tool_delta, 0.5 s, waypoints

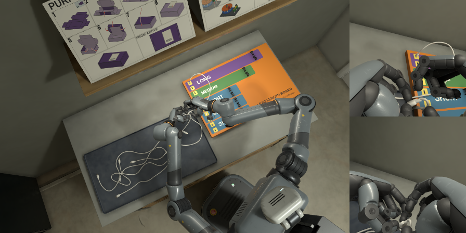R 4 1370 433, -49 83 -27, -60 -10 79, 11, tips 17 27 108, 26 65 109, 6 44 75, -13 40 67. L -4 1392 426, 83 53 17, 42 -38 -83, 0, tips 17 -36 106, 25 -55 110, 6 -45 64, -14 -43 57. Base. Camera 1508, -5 96 29, 100 5 0

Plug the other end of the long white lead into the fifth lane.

R499502508504500493492t501508498i499493497m500500498r500500498 L501501501500500500500t502493499i499513490m500500500r500500500 B500500500
